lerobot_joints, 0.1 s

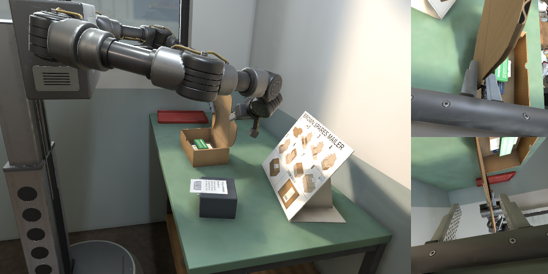R joints 80 32 -89 63 -47 43 42, 644 -133 1073, -2 85 -53, -100 -3 -1, 62. L joints 85 32 -111 78 -25 31 -119, 616 105 1021, 3 -76 -64, -100 -3 0, 8. Torso joints 856. Base. Camera 245 -1074 1407, 25 89 -38, 97 -25 6
{"right_j1.pos": 79.9, "right_j2.pos": 31.5, "right_j3.pos": -89.2, "right_j4.pos": 63.1, "right_j5.pos": -47.2, "right_j6.pos": 43.0, "right_j7.pos": 41.7, "right_grip.pos": 56, "left_j1.pos": 85.4, "left_j2.pos": 31.8, "left_j3.pos": -110.6, "left_j4.pos": 77.6, "left_j5.pos": -24.6, "left_j6.pos": 31.2, "left_j7.pos": -118.8, "left_grip.pos": 7, "t1.pos": 855.5, "forward.pos": 0.0, "left.pos": 0.0, "turn_left.pos": 0.0}

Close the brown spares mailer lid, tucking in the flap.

{"right_j1.pos": 81.2, "right_j2.pos": 23.9, "right_j3.pos": -97.0, "right_j4.pos": 45.8, "right_j5.pos": -46.2, "right_j6.pos": 53.7, "right_j7.pos": 36.5, "right_grip.pos": 56, "left_j1.pos": 85.4, "left_j2.pos": 31.9, "left_j3.pos": -110.5, "left_j4.pos": 77.7, "left_j5.pos": -24.5, "left_j6.pos": 31.1, "left_j7.pos": -118.7, "left_grip.pos": 0, "t1.pos": 855.4, "forward.pos": -0.1, "left.pos": 0.0, "turn_left.pos": 0.0}
